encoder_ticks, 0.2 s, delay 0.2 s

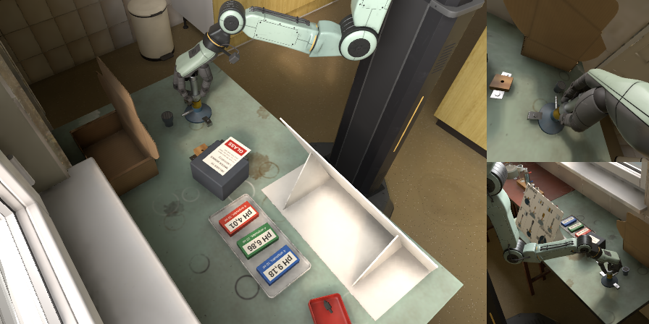R joints 33 -3 107 10 -68 -15, 506 -211 87, 1 0 -100, 95 -31 1, 21, tips 18 35 148, 31 74 150, 8 76 150, -14 52 67. Torso joints 732. Camera 782 594 855, -29 -52 -80, -87 49 0
2418,2016,3267,2158,1272,1879,21,18,35,148,31,74,150,8,76,150,-14,52,67,732

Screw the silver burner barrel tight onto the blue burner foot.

2312,2005,3277,1898,1260,2295,6,21,61,139,29,61,146,7,63,145,-14,52,67,732
